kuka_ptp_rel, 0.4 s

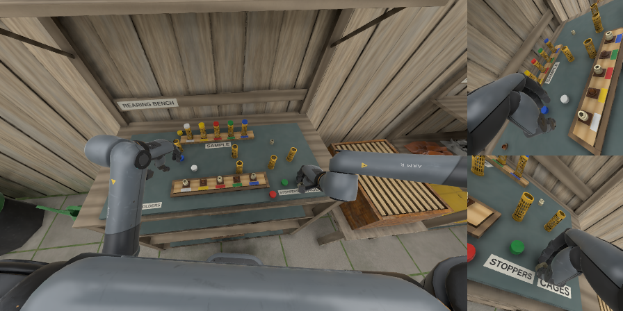R joints 71 91 -102 128 -150 43 -92, 431 -258 43, 0 0 -100, 100 -2 0, 8, tips 17 35 123, 25 59 125, 6 59 125, -13 41 63. L joints -9 12 0 142 24 -94 -14, 432 249 148, 6 4 -100, -90 44 -4, 31, tips 17 -23 123, 26 -70 125, 6 -70 124, -13 -40 66. Torso joints 735. Base. Head 3 53. Camera 124 3 621, 60 3 -80, 5 -100 0

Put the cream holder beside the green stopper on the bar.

R: PTP_REL {A1 3.64, A2 0.67, A3 1.13, A4 3.29, A5 4.97, A6 2.80, A7 -3.09}
R: GRIP(0.0)
R: SET_thumb({thumb_x 0.3, thumb_y 3.1, thumb_z -1.5})
R: SET_index({index_x 0.0, index_y -1.4, index_z -0.4})
R: SET_middle({middle_x 0.0, middle_y -0.8, middle_z -1.0})
R: SET_ring({ring_x -0.1, ring_y 0.1, ring_z -3.8})
L: PTP_REL {A1 5.77, A2 2.06, A3 2.50, A4 -5.06, A5 -6.40, A6 -0.95, A7 13.51}
